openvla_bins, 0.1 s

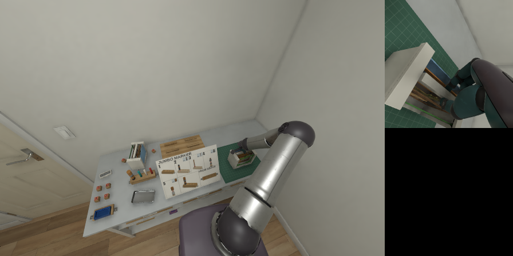R 397 182 991, 45 68 58, -19 -56 81, 1, tips 15 36 124, 16 61 125, 6 44 65, -10 41 57, -21 38 55. Base. Camera 977, 0 -71 -71

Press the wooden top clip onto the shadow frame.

128 128 128 128 128 128 0 128 128 128 128 128 128 128 128 128 128 128 128 128 128 128 128 128 128
